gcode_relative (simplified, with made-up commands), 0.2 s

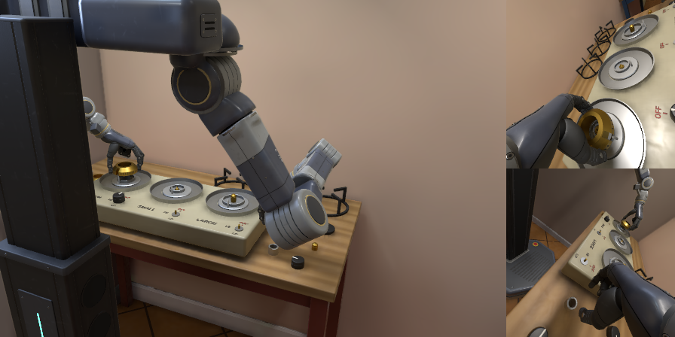R 352 -272 98, 0 0 -100, 0 100 0, 25, tips 15 19 124, 15 75 126, 6 44 74, -10 40 66, -21 39 60. L 445 292 128, 0 0 -100, -74 67 0, 74, tips 15 -1 125, 24 -91 125, 6 -91 125, -10 -43 55, -22 -42 51. Base. Camera -564 -544 637, 87 32 -37, 36 -93 3

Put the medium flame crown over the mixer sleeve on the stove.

T1 G91 G1 X0.0 Y0.0 Z0.0 A0.0 B0.0 C0.0 S25.6
T2 G91 G1 X0.1 Y-0.4 Z-5.0 A0.0 B0.0 C0.0 S59.5
